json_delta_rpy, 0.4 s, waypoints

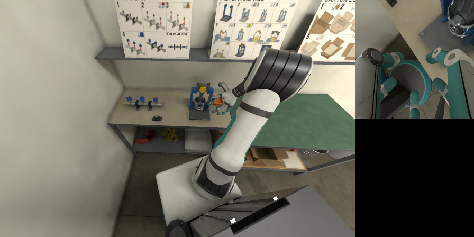R 433 -251 187, 20 56 -81, -40 -71 -59, 70, tips 0 -43 147, 41 -13 146, 25 34 147, -25 35 147, -41 -14 146. Base. Camera 11 160 771, 57 -20 -80, -33 -94 0

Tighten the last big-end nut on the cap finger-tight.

{"done": true}
